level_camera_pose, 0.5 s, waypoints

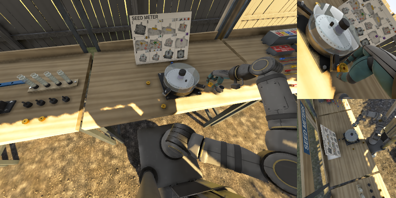R 346 424 364, 0 100 2, -50 -2 86, 12, tips 13 22 104, 13 55 105, 5 38 52. Base. Head -10 58. Camera 520, 0 85 53, 100 0 0
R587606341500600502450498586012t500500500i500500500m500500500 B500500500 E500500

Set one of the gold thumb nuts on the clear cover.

R583608346500600502490498599000t501513497i502487496
